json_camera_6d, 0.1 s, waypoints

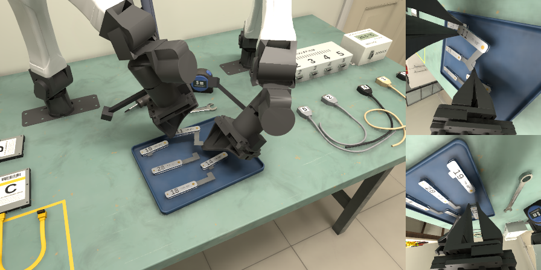R -78 -7 665, 38 57 73, -27 -68 68, 14. L 6 24 652, -61 70 38, 63 14 77, 0. Camera 1363, 1 -71 -71
{"right": {"position": [-0.078, -0.007, 0.665], "rotation": [-0.884, 0.457, 0.103, -0.273, -0.681, 0.679], "gripper": 0.014}, "left": {"position": [0.006, 0.024, 0.652], "rotation": [-0.480, -0.705, 0.522, 0.628, 0.140, 0.766], "gripper": 0.000}}

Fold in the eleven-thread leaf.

{"right": {"position": [-0.077, -0.006, 0.664], "rotation": [-0.881, 0.460, 0.108, -0.272, -0.680, 0.681], "gripper": 0.004}, "left": {"position": [-0.022, 0.024, 0.652], "rotation": [-0.452, -0.737, 0.502, 0.576, 0.189, 0.795], "gripper": 0.000}}
